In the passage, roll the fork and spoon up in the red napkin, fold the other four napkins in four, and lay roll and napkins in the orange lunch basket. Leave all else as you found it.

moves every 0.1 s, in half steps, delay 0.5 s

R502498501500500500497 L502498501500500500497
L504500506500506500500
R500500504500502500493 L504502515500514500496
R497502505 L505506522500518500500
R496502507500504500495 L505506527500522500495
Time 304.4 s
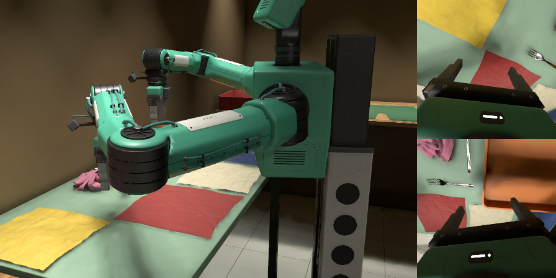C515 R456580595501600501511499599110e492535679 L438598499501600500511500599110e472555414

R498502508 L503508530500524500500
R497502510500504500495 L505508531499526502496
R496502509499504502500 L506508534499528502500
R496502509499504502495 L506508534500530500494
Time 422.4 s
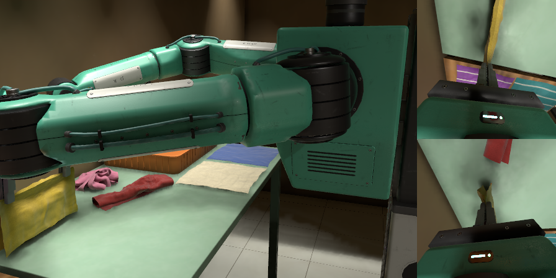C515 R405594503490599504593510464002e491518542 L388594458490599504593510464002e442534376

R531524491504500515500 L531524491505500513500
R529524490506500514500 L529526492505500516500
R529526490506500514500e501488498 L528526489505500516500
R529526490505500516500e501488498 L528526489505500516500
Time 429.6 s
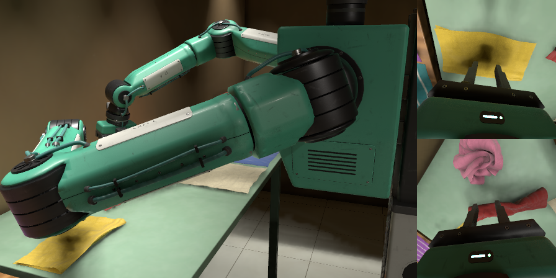C515 R427600547484598506578509562040e514508578 L420614470499600500538500593040e446557381

hold
hold
hold
L498518499
L496536500
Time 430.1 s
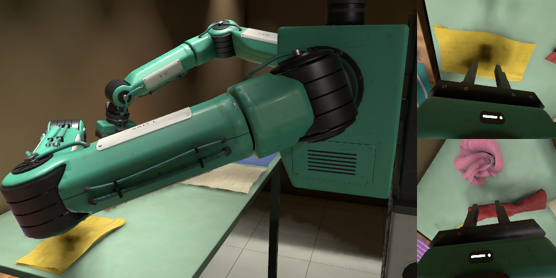C515 R427600547484598506577509563040e514508578 L420614470500600500537500593040e446557381

R500498500 L494544499
L496536500500498500500
L498522499
L501504498500500500500
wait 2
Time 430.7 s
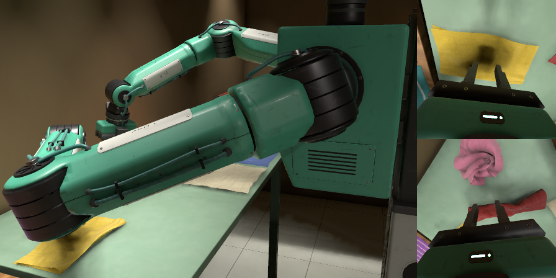C515 R427600547483598506577509563040e514508578 L419618470500600500537500593040e446559382

L502498501
L502502501
L502504501
L503506499
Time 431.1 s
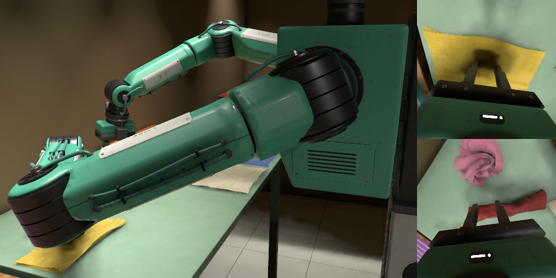C515 R426600547484598506577509563040e513508578 L418624470500600500536500593040e447561382

L503506499
L501506498
L500506500
L502508501
L503508499500500500496
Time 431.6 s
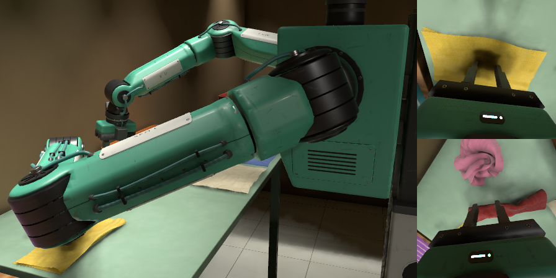C515 R426600547484598506577509563040e513508578 L418624470500600500536500593040e447561383

L503506499
L501506498500500500496
hold
L503506499500500500496
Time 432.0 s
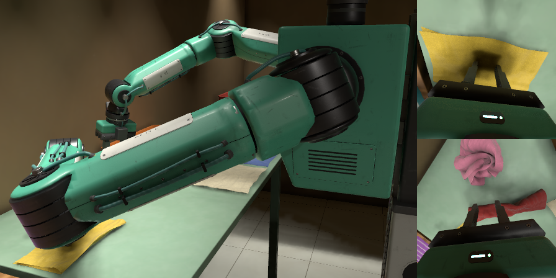C515 R427600547483598506577509563040e513508578 L418625470500600500536500593040e447562383

hold
L503504499500500500496
hold
L503506499500500500496
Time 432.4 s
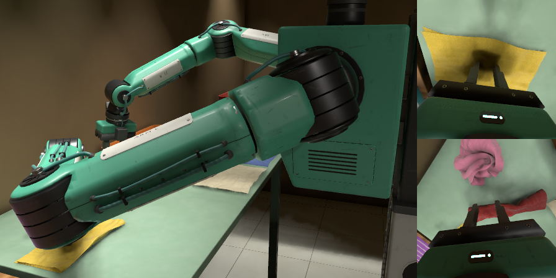C515 R426600547483598506577509563040e513508578 L418625470500600500536500593033e447562383

R503498499
L503506499500500500497
hold
L503506499500500500496
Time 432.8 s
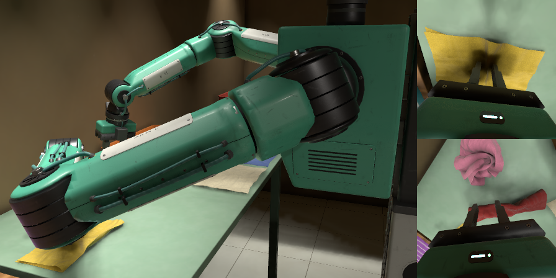C515 R426600547483598506577509563040e513508578 L418625470500600500536500593026e447562383

hold
L503504499500500500496
hold
L503506499500500500497
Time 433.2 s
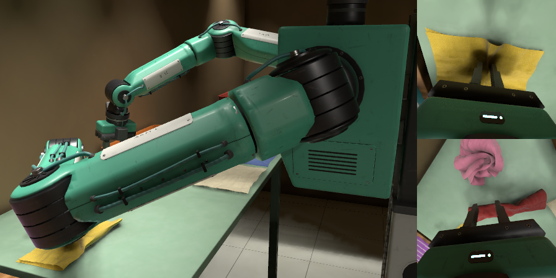C515 R427600547483598506577509563040e513508578 L418625470500600500536500593019e447562383

hold
L503506499500500500497
hold
L504506497500500500497
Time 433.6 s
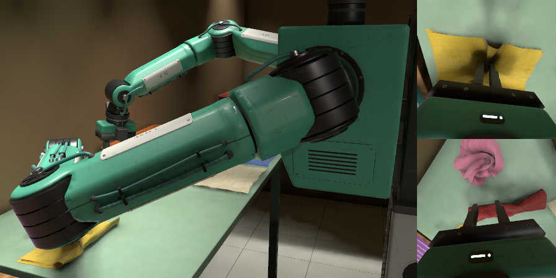C515 R426600547483598506577509563040e513508578 L418625470500600500536500593012e447562383

hold
hold
hold
hold
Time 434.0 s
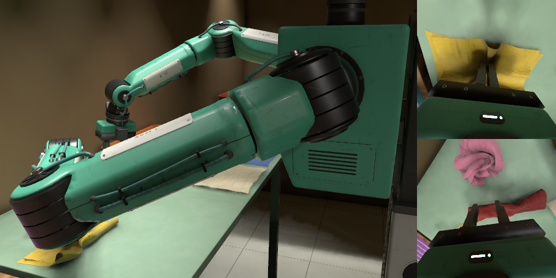C515 R427600547483598506577509563040e513508578 L418625470500600500537500593004e447562383

L503506499498500499505
hold
hold
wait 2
L504504497500498500510
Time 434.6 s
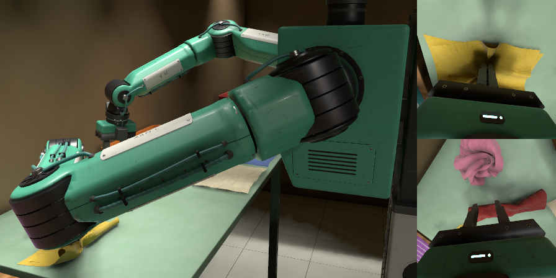C515 R427600547483598506577509563040e513508578 L418625470500600500537500593002e448562382

L504504497500498500507
L504504500
hold
L503502499500500500507
hold
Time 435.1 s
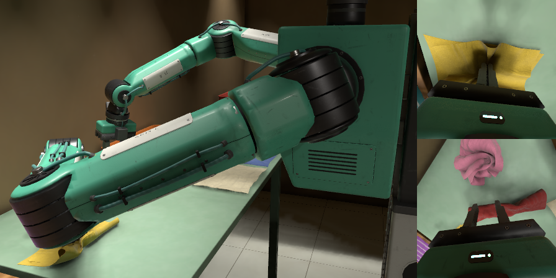C515 R427600547483598506577509563040e513508578 L418625470500600500537500593002e447562383

hold
hold
hold
hold
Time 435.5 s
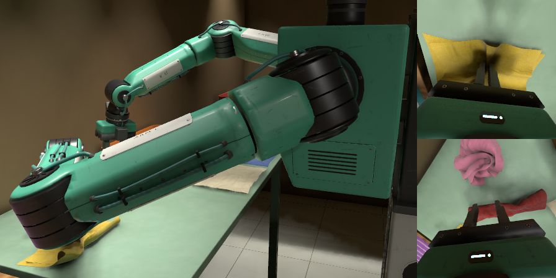C515 R426600547483598506577509563040e513508578 L418625470500600500536500593008e447562383

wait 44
L504502500500500500507
hold
hold
hold
L503504499500502500507
hold
L503502499
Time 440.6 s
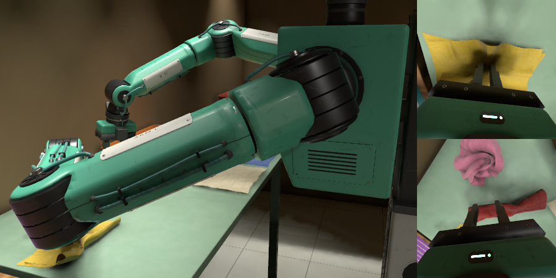C515 R426600547483598506577509563040e513508578 L418625470500600500536500593015e447562383

hold
L503502499500498500507
hold
hold
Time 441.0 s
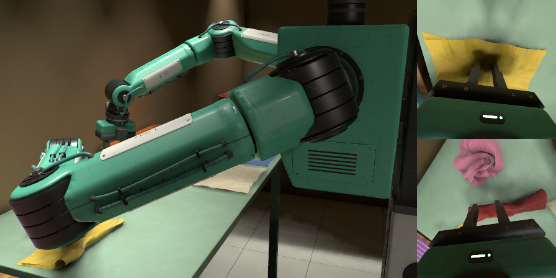C515 R426600547483598506577509563040e513508578 L418625470500600500536500593028e447562383

hold
L503502499500500500505
hold
hold
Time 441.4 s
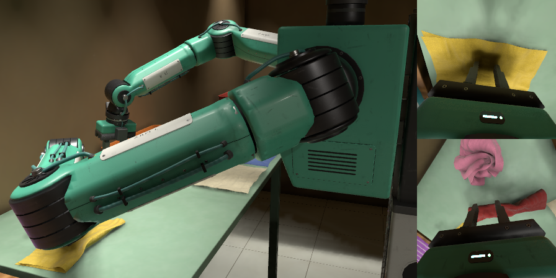C515 R426600547483598506577509563040e513508578 L418625470500600500536500593035e448562383

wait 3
R517502475501492498500e494494490 L503486499
R531506451503486499500 L501472498501502498500
R532504444503484499500 L501468498
R526502452503486499500 L501476498500504500500
R521502461503488499500 L500484500499506502500
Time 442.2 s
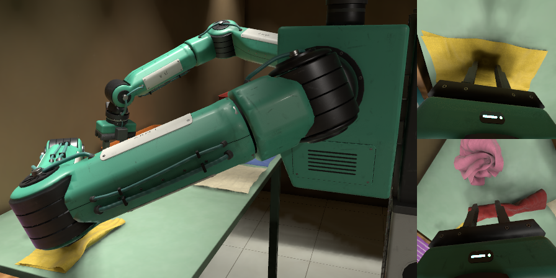C515 R426600547483598506577509563040e513508578 L418625470500600500536500593040e448562383

R519504465503490499500 L497488501500510500500
R519504467502490501500 L497490501500514500500
R517502466502490501500 L497490501500516500500
R516502468503490499500 L497490501500520500500
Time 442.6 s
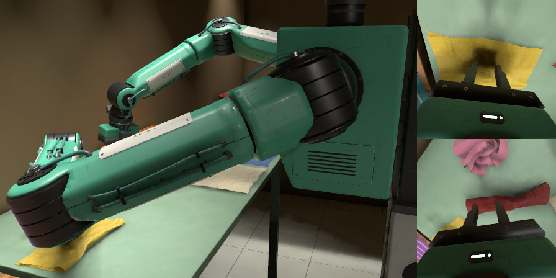C515 R431601539484598506572508569040e513506577 L418621470501600501537499593040e447561382

R515502470503490499500 L496490503500522500500
R517502470502490501500 L495490502500524500500
R516502472502490501500 L494490504499528502500
R513500473502490501500 L494492504499530502500
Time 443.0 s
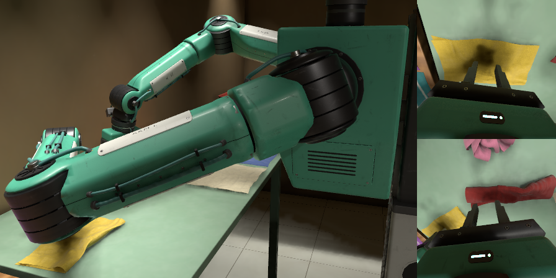C515 R435602531483598507566506575040e511505575 L417618470500600500543499590040e446559382

R513500473502490501500 L494492504500532500500
R513500473502492501500 L492492503500534500500
R512502475502492501500 L492492503500534500500
R512502477501492503500 L494492504500534500500e495486511
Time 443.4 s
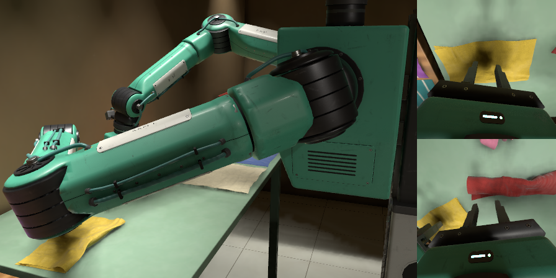C515 R437603525483598507560505580040e510504572 L416617471501600500557499582040e446558383

R512500477501492503500 L494492504500536500496
R513500478502492501500 L492494503500536500500
R511500478504492502500e490496484 L492496503500538500500
R510500480504494502500e490496484 L491494505499538502500
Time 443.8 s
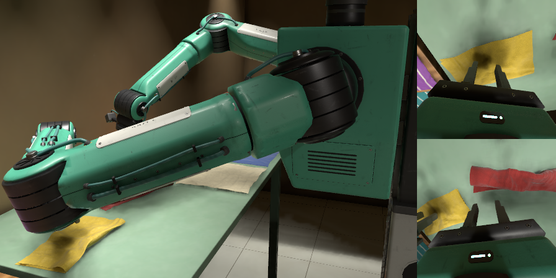C515 R440603519482598508555504584040e508503570 L414615471500600500575500566040e445556384

R510500480502494501500e490498484 L492494503499536502500
R511500483502494501500e494500490 L494494504500536500500
R509500482502494501500 L494494504500536500500
R509500482502494501500 L494494504500534500500
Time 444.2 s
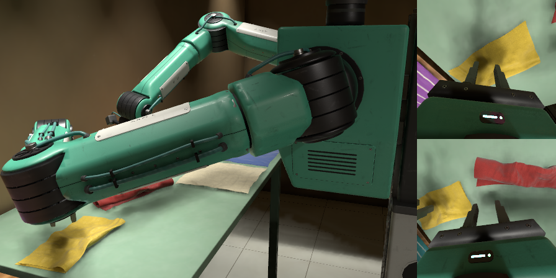C515 R442604514480598507550503587040e507503568 L413614472501600500588499547036e444554385

R508500484501494503500 L494496504500532500500
R509500487501494503500 L494496504500532500500
R509500487502496501500 L495496502500530500500
R506500487502496501500 L495494502502528501500
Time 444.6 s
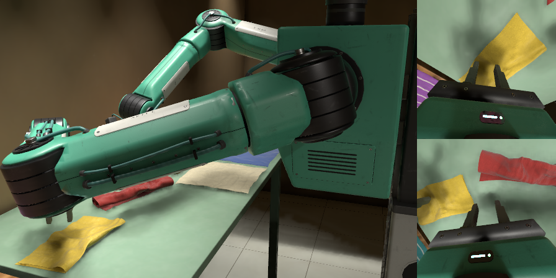C515 R443604510479597508545502589040e505501565 L410614473500600500598500520036e444552387

R506498487502496501500 L495494502502524501500
R508498488502496501500 L496496503499522502500
R507500490502496501500 L498496504499520502496
R506500492 L496496503500516500500
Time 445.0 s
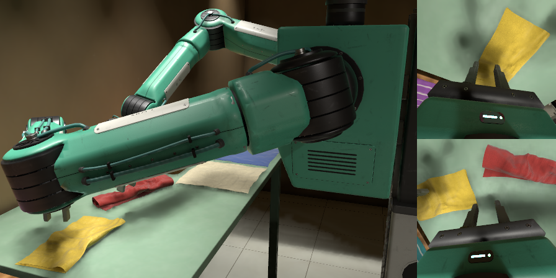C515 R445605506477597509541501591040e504501563 L408613474501600500600499492036e443551388

R506500492500498500500 L497496501500514500500
hold
hold
R503498499
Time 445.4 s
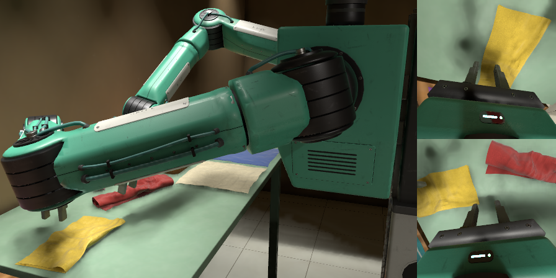C515 R446605503477597510538500592040e503501561 L407613474500600500596500473036e443550389

hold
hold
R502498501
R499502488501498503500 L503504499
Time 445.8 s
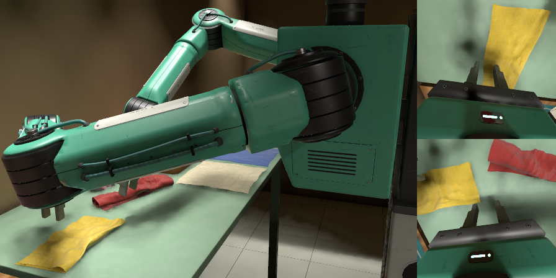C515 R446605502477597510537500593040e503501560 L406612474500600500593500463032e443550390

R494510466503498508500 L505512498499500497500
R490516444505500512500 L508522497499500497505
R486520429505500513500 L508526497499500497500e501510512
R486522424504500515500 L508528497499500497500e501510512
R487522427505500516500 L508528497499500497500e502512510
R488520434505500513500 L508528497499500497509
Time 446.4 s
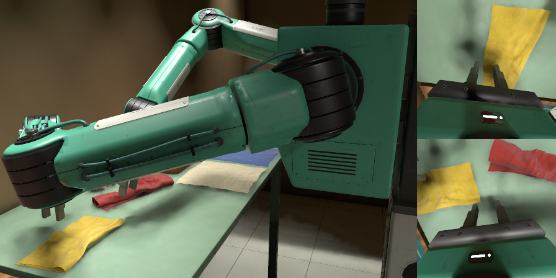C515 R446605501476597510536500593040e502501560 L406613474500600500593500463032e443550390

R489514445503500513500 L507522499
R495510464503500508500 L506512501498500499500
R501502485 L504502502
hold
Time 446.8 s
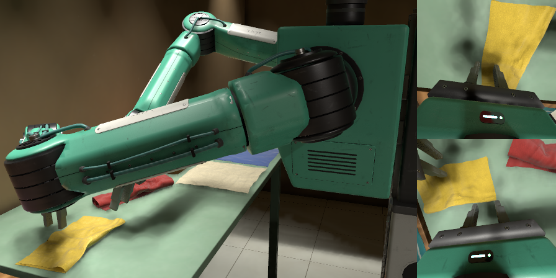C515 R443609489468594512536500593040e495504547 L407617474503600499593497463032e443552390

L502498501
R502498501
hold
hold
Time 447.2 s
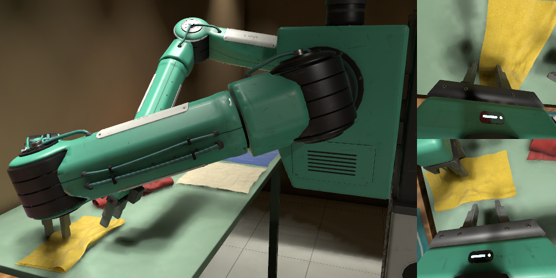C515 R440614475459590516536500593040e491508534 L408624473504600498593495463041e444554391

hold
hold
hold
hold
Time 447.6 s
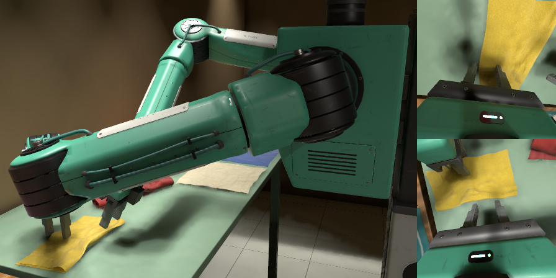C515 R440614475459590516536500593040e491508534 L408624473505600498593495463041e444554391

R503498504
hold
R504498502
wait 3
L504502502
L504504502
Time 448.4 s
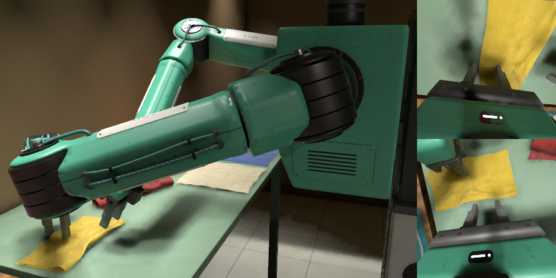C515 R440614475459590516536500593040e491508534 L408624473505600498593495463041e444554391

L502506501
L503504499
L503504499
L503506499
hold
L504506500500500500496
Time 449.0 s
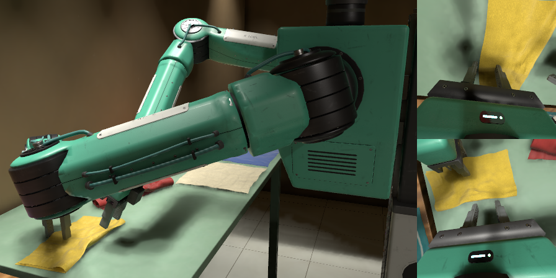C515 R440614475459590516536500593040e491508534 L408624473505600498593495463041e444555391

L507506499
L510506498499500497496
L513506497
L515504496498500499496
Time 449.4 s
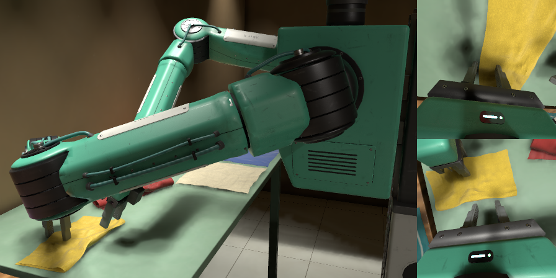C515 R440614475459590516536500593040e491508534 L408625473504600498593496463041e444555391

L516504495
L513506495499500497496
L511506496
L511504496500498500496
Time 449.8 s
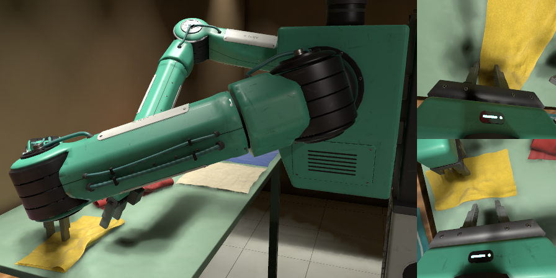C515 R440614475459590516536500593040e491509534 L408625473504600499593496463034e444555391

L513506495
L511506496500500500496
L511504496
L510504498498500499496
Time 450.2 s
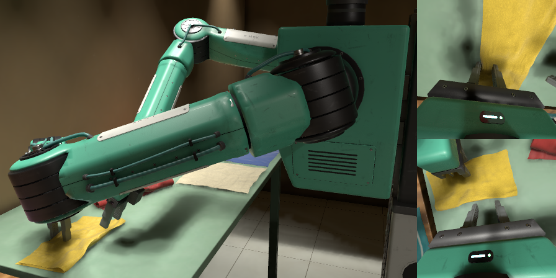C515 R440614475459590516536500593040e491508534 L410625473504600499593496463026e444556390

L508506497
L505506498500500500496
L505504498
L503504499500500500497
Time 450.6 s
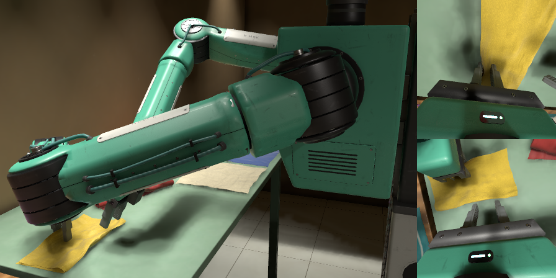C515 R440614475459590516536500593040e491508534 L412625472504600499593496464018e445556388

hold
L504506502500500500497
hold
L504504500
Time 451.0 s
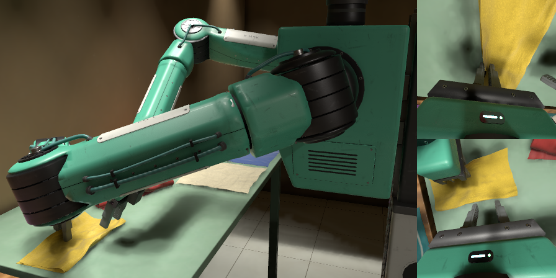C515 R440614475459590516536500593040e491509534 L413625472504600499593496464010e445556388

hold
hold
L504504500500500500505
hold
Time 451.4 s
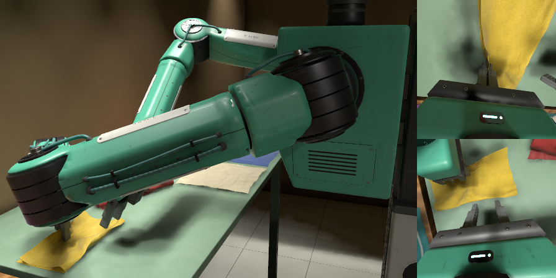C515 R440614475459590516536500593040e491509534 L412625472504600499593496464002e445556388

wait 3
R484506483
R469514467499500502500e489548481
R467522463e489558481
R472526475e492548480
R478526485e495548491
R487524494e497554505 Le502506505
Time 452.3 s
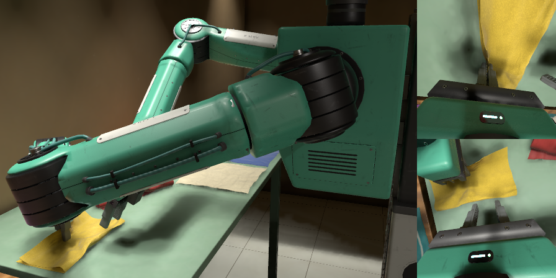C515 R440614475459590516536500593040e491508534 L413625472504600499593496464002e445556387

R495516502e499540511
R500504500e501516503
Re500506500
hold
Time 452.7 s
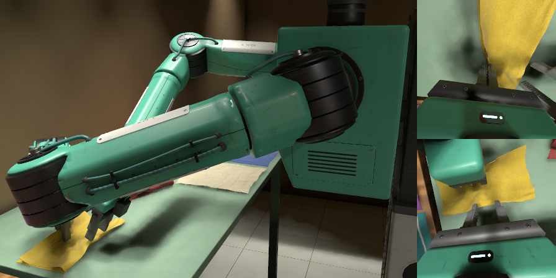C515 R433619468459590516536500593040e488518529 L413625472504600499593496464002e445556387

hold
hold
R501500503498500499500
R499502502499500497500
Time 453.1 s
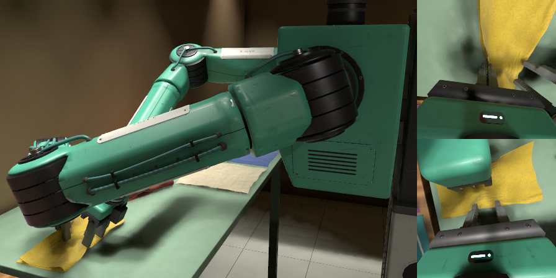C515 R431622467459590516536500593040e488525530 L413625472504600499593496464002e445556387

R499504502
R502504501
hold
R502500501
R499502502
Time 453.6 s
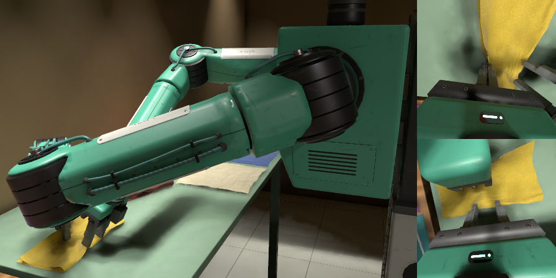C515 R431622467459590515536501593040e488525531 L413625472504600499593496464002e445556387

R499504502
R499504502
R499502502500500500496
R499504502
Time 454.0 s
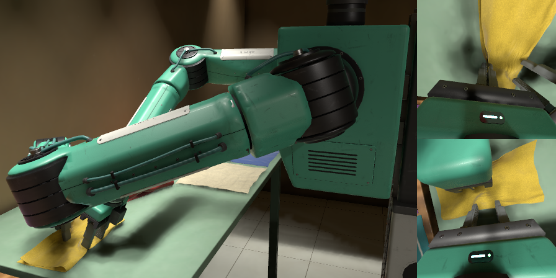C515 R431623467460590516536500593040e488526530 L413625472504600499593496464002e445556387

R502504501499500502496
R502504501
R502504501500500500496
hold
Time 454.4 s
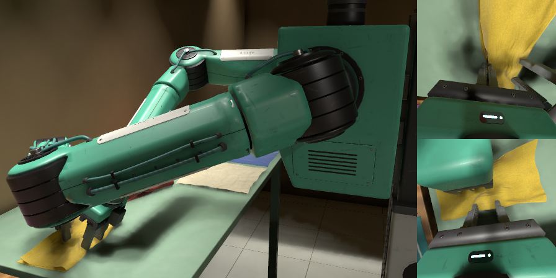C515 R430624468460590516536500593038e488527530 L413625472504600499593496464002e445556387

R500504500498500499497
hold
R502504501498500499496
hold
